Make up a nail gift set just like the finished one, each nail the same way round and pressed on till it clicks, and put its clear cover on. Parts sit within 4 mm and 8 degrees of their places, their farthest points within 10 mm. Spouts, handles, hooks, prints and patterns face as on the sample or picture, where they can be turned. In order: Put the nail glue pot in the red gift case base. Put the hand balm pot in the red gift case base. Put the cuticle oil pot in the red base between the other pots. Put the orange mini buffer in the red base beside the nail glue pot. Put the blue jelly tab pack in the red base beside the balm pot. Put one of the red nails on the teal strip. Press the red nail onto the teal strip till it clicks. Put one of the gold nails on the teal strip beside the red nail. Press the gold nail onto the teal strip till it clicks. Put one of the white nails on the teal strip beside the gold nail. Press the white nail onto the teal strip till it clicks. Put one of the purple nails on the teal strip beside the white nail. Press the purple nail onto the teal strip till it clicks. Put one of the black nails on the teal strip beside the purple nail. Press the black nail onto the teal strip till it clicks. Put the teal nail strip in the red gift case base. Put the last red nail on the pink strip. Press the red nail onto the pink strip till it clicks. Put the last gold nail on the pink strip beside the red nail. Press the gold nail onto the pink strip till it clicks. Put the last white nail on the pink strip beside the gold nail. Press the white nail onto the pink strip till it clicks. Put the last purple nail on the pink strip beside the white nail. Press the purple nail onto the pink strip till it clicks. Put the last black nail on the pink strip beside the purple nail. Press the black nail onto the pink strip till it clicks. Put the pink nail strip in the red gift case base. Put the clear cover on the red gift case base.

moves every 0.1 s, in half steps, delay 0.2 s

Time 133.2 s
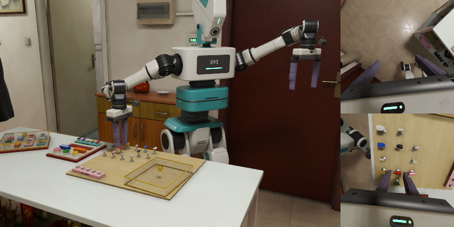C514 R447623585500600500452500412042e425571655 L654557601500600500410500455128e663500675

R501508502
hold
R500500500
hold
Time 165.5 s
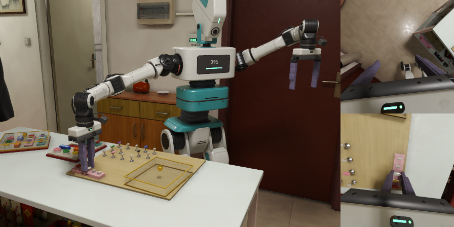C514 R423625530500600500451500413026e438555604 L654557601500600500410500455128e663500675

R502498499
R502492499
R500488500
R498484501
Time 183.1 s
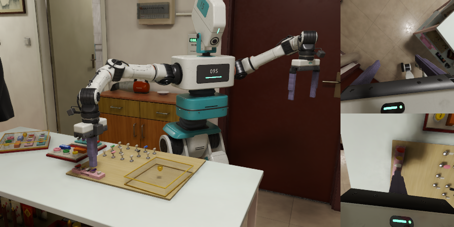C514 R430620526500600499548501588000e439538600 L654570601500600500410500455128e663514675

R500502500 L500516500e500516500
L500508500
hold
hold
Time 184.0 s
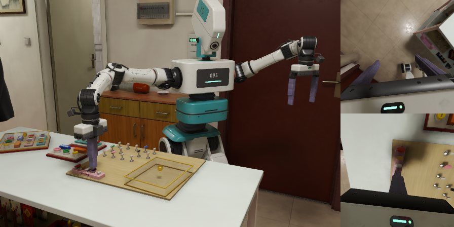C514 R429622526500600500548500588000e440542599 L654574601500600500410500455128e663518675

hold
hold
hold
R500514500
R500524500
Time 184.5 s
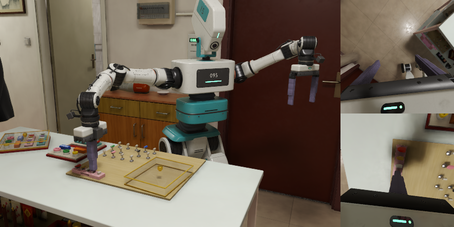C514 R429623526500600500548500588000e441542599 L654574601500600500410500455128e663518675

R500538500
R498548501e506506494
R499550503
R499546503
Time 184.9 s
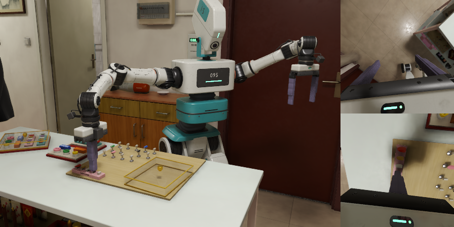C514 R429624526500600499548501588000e442542598 L654574602500600499410500456128e663518675

R499534503
R499520503
R501512502
R501506502
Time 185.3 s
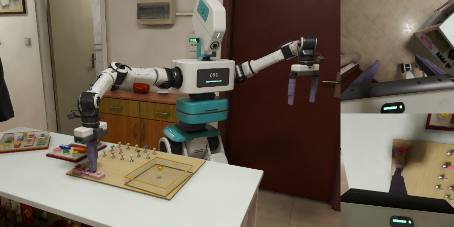C514 R429623526499600500548500588000e442541598 L654574601500600500410500455128e663518675

R501504502
R499504503 L499500498
L499500498
hold
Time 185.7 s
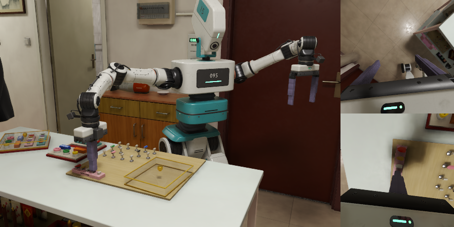C514 R429623526500600500548500588000e441541598 L654574601500600500410500455128e663518675

R499502503
R499488503
R503472505500494500535
R516464521500464500500
R531466540500430500500
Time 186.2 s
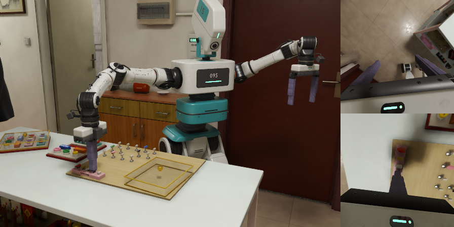C514 R429622526500600500548500588000e440540600 L653574601500600500410500455128e663518674

R539476549500412500500
R543484554502404499500
R544492555502402499500
R543494556502402499500
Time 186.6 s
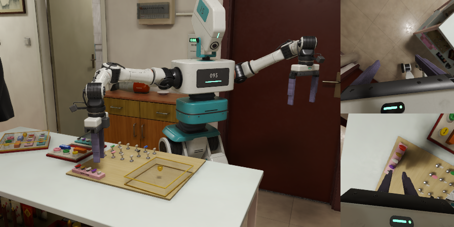C514 R436615535500600499496501600035e430546611 L653574601500600500410500455128e663518674

R544496558502402499500
R544500558501402502500e494574526
R542502559501402502500
R542502559503402501500e492528527 L501500502
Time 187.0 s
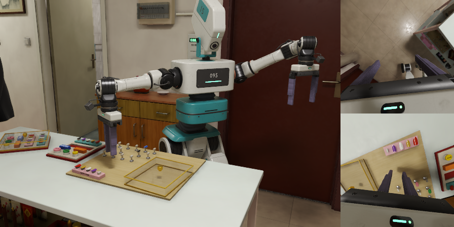C514 R448613548500600499422501563035e426566618 L653574601500600500410500455128e663518674

R543504556504402500500e490508526
R541506557504402500500e488502527
R543508556502402499500e491506525
R543510556502402499500e489502529
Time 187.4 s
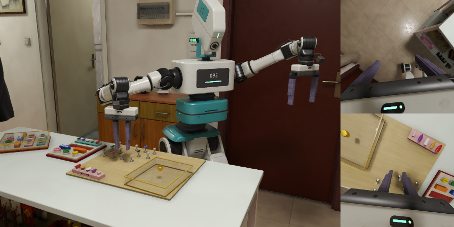C514 R456614559500600499400500502035e424571624 L654574601500600500410500455128e663518675

R541514553502406499500e491502525
R538520548502416499500e496510521
R527522533502438499500
R515522519502464499500
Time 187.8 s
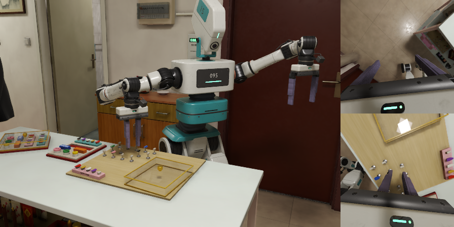C514 R466617572500600500429500430035e423572630 L654574601500600500410500455128e663518675

R506514510502484499500
hold
hold
hold
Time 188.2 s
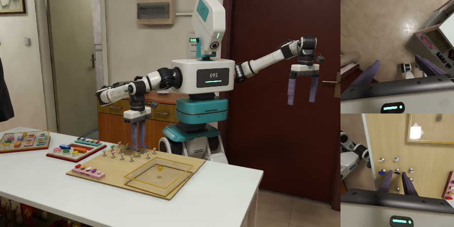C514 R468620575500600500442500419035e423573631 L654574601500600500410500455128e663518675

R501508497500500500500
R502516499
R500518500
R500514500500498500483
R500508500
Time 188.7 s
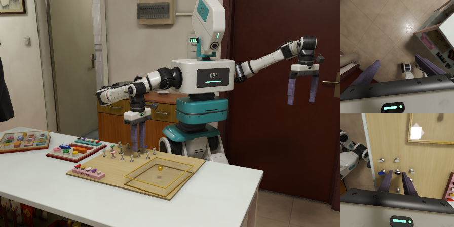C514 R468622575500600500442500419035e423574632 L654574601500600500410500455128e663518675

hold
hold
hold
hold
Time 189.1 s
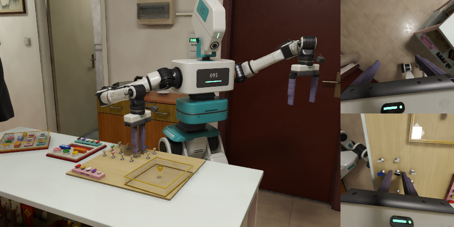C514 R468624575500600501443500418024e423574632 L654574601500600500410500455128e663518675

R500496500
R500484500500502500496
R497470495500508500500
R487464477500536500500
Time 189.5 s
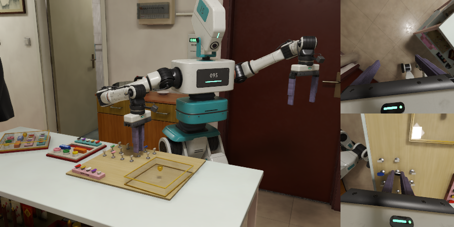C514 R468623575500600500442500418021e423574632 L654574601500600500410500455128e663518675

R474466457500570500500
R465476446500590500500
R464486442500596500500e503470473
R465492442499598503500e503464473
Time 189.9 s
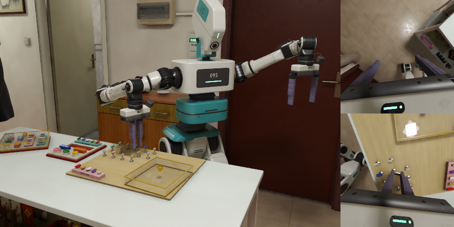C514 R464616568501600501417501445021e423570627 L654574601500600500410500455128e663518675

R465494442499600503500e504464475
R463496441498600501500
R463498441498598501500
R464500440498598501500
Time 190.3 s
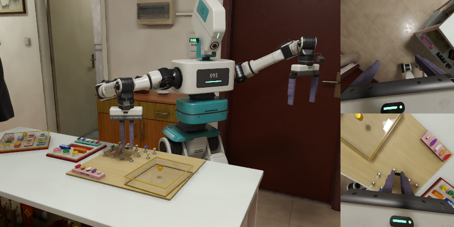C514 R455614554500600501403500526021e425562620 L654574601500600500410500455128e663518675

R465502442498600501500
R464504442498600501500
R464506442498598501500
R464510440498598501500e531456457
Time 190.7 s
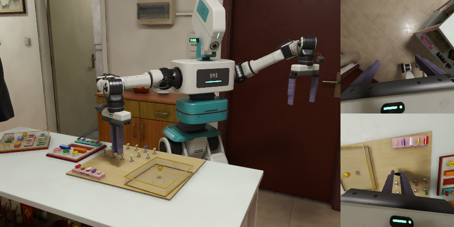C514 R448614543500600501440500580021e428552613 L654574601500600500410500455128e663518675

R464512440498598501500e538464454
R466518443498594501500
R470522450498586501500
R478524464498560501500
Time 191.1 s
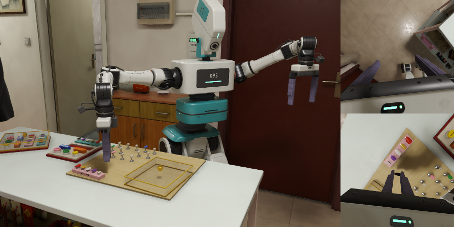C514 R440616530500600501511499599021e437543602 L654574601500600500410500455128e663518675

R486524478498534501500e526494477
R492516490498516501500
hold
hold
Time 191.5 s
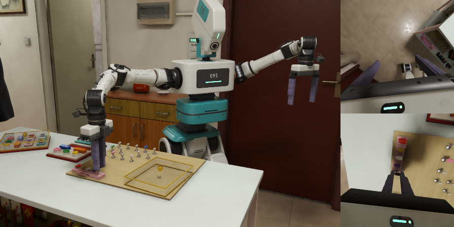C514 R436622523500600500549500587021e443541596 L653574601500600500410500455128e663518675

R500500500
hold
R502500499500498500509
R502506499
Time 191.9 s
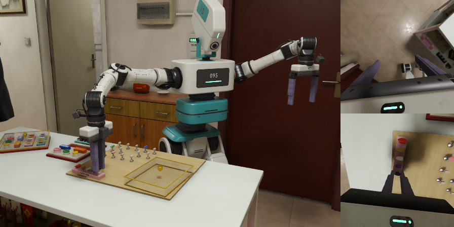C514 R436622523500600500549500587021e443541596 L654574601500600500410500455128e663518675

R501512497
R501514497e508498493
R499512498500500500509e508496493
R500508500500500500509e504498495
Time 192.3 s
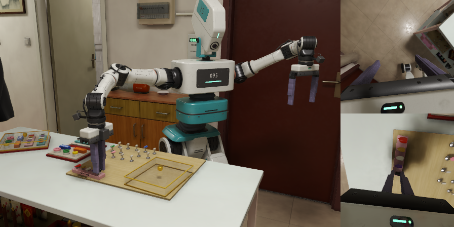C514 R436624522500600500548500587022e444542595 L654574601500600500410500455128e663518675

R500510500
hold
R500506500500500500510
R500502500500500500506
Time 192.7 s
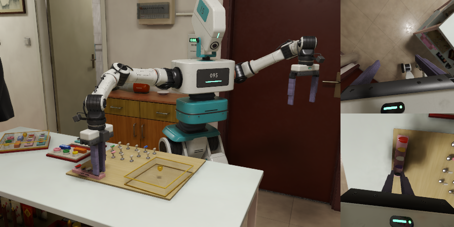C514 R436626522500600500548500587031e445541595 L654574601500600500410500455128e663518675

R500498500 L500500500
R500494500
R500488500
R500484500
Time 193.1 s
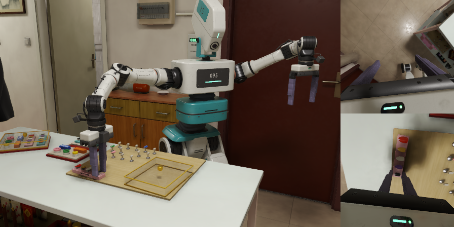C514 R436625522500600500548500587032e445541595 L654574601500600500410500455128e663518675

R500484500
R500490500
hold
hold
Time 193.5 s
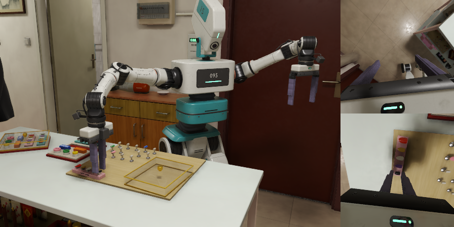C514 R436622522500600500548500587028e444540596 L654574601500600500410500455128e663518675

R500500500500500500472
hold
hold
hold
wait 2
